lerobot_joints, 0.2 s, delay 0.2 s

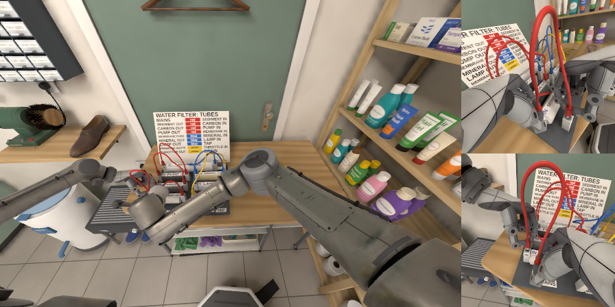R joints 79 -9 -101 89 27 -76 146, 440 352 944, 1 43 -90, 100 -7 -2, 0, tips 18 39 122, 20 63 123, 7 48 68, -11 46 60. L joints 7 74 -20 109 105 -50 -14, 491 393 946, -23 -38 -89, -83 55 -2, 0, tips 18 -39 122, 19 -63 124, 7 -48 67, -11 -47 60. Torso joints 832. Base. Head 3 43. Camera 137 10 1536, 73 4 -69, 6 -100 0
{"right_j1.pos": 78.6, "right_j2.pos": -9.3, "right_j3.pos": -101.0, "right_j4.pos": 88.7, "right_j5.pos": 26.9, "right_j6.pos": -75.9, "right_j7.pos": 145.8, "right_grip.pos": 0, "right_thumb_x.pos": 17.8, "right_thumb_y.pos": 39.0, "right_thumb_z.pos": 121.9, "right_index_x.pos": 19.9, "right_index_y.pos": 62.7, "right_index_z.pos": 123.4, "right_middle_x.pos": 7.2, "right_middle_y.pos": 48.2, "right_middle_z.pos": 68.1, "right_ring_x.pos": -10.7, "right_ring_y.pos": 46.3, "right_ring_z.pos": 60.1, "left_j1.pos": 6.8, "left_j2.pos": 74.1, "left_j3.pos": -19.9, "left_j4.pos": 108.8, "left_j5.pos": 105.4, "left_j6.pos": -50.2, "left_j7.pos": -14.0, "left_grip.pos": 0, "left_thumb_x.pos": 17.8, "left_thumb_y.pos": -39.1, "left_thumb_z.pos": 122.2, "left_index_x.pos": 19.0, "left_index_y.pos": -62.9, "left_index_z.pos": 123.5, "left_middle_x.pos": 7.2, "left_middle_y.pos": -48.0, "left_middle_z.pos": 67.4, "left_ring_x.pos": -10.9, "left_ring_y.pos": -47.1, "left_ring_z.pos": 60.0, "t1.pos": 832.1, "forward.pos": 0.0, "left.pos": 0.0, "turn_left.pos": 0.0, "pan.pos": 3.5, "tilt.pos": 43.2}

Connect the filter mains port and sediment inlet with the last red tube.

{"right_j1.pos": 75.3, "right_j2.pos": -9.6, "right_j3.pos": -100.0, "right_j4.pos": 87.4, "right_j5.pos": 24.6, "right_j6.pos": -76.5, "right_j7.pos": 143.4, "right_grip.pos": 0, "right_thumb_x.pos": 20.8, "right_thumb_y.pos": 66.0, "right_thumb_z.pos": 108.9, "right_index_x.pos": 23.8, "right_index_y.pos": 37.4, "right_index_z.pos": 107.2, "right_middle_x.pos": 7.2, "right_middle_y.pos": 48.3, "right_middle_z.pos": 68.1, "right_ring_x.pos": -10.6, "right_ring_y.pos": 45.9, "right_ring_z.pos": 60.3, "left_j1.pos": 6.9, "left_j2.pos": 73.3, "left_j3.pos": -20.5, "left_j4.pos": 107.9, "left_j5.pos": 105.1, "left_j6.pos": -50.3, "left_j7.pos": -14.6, "left_grip.pos": 0, "left_thumb_x.pos": 20.8, "left_thumb_y.pos": -66.3, "left_thumb_z.pos": 108.9, "left_index_x.pos": 24.4, "left_index_y.pos": -37.1, "left_index_z.pos": 107.3, "left_middle_x.pos": 7.2, "left_middle_y.pos": -48.0, "left_middle_z.pos": 68.1, "left_ring_x.pos": -10.9, "left_ring_y.pos": -46.5, "left_ring_z.pos": 60.4, "t1.pos": 831.4, "forward.pos": 0.0, "left.pos": 0.0, "turn_left.pos": 0.0, "pan.pos": 3.5, "tilt.pos": 43.2}
